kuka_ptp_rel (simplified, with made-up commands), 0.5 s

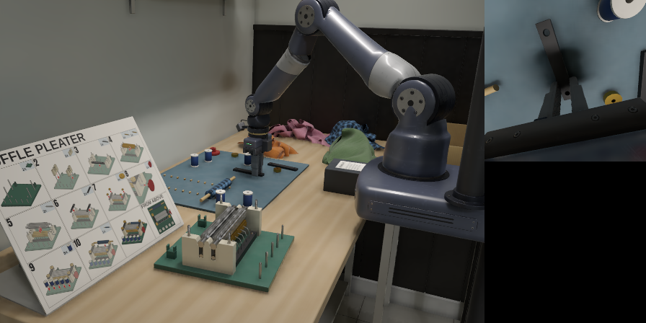R joints 21 65 72 0 43 -15, 548 -188 22, 0 0 -100, -10 -99 0, 17. Torso joints 578. Base. Camera 5 1119 510, 40 -87 -31, -91 -42 2

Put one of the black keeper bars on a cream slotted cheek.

PTP_REL {A1 -3.11, A2 -6.10, A3 5.97, A4 0.00, A5 0.14, A6 2.86}
GRIP(10.1)
